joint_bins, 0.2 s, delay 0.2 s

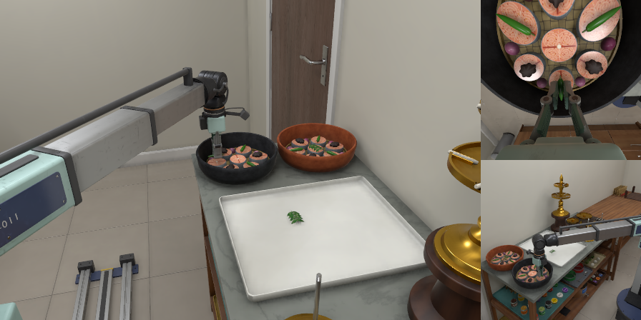R joints 36 88 218 218 0 -88 54, 775 -527 65, 0 0 -100, -100 0 0, 10. Torso joints 613. Base. Camera -326 -384 647, 86 -17 -48, -21 -98 -3

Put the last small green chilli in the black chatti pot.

128 127 128 128 128 129 128 21 128 128 128 128
